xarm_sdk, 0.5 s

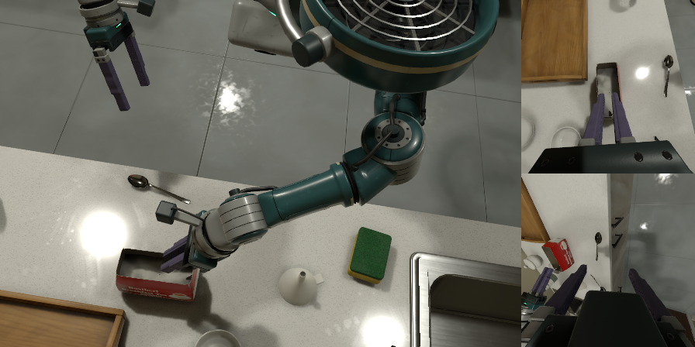R 372 -66 1085, 2 46 -89, -76 -58 -31, 80. L 487 235 1028, 37 -35 -86, -68 -73 0, 13. Camera 598 542 1854, -35 -37 -86, -80 60 7
right.set_servo_cartesian([372.3, -65.7, 1084.6, -160.6, 19.6, -46.0])
right.set_gripper_position(850)
left.set_servo_cartesian([487.3, 235.3, 1028.2, 179.9, -30.6, -43.0])
left.set_gripper_position(136)

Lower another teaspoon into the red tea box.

left.set_servo_cartesian([450.7, 193.5, 1032.6, 179.9, -38.1, -47.9])
left.set_gripper_position(295)
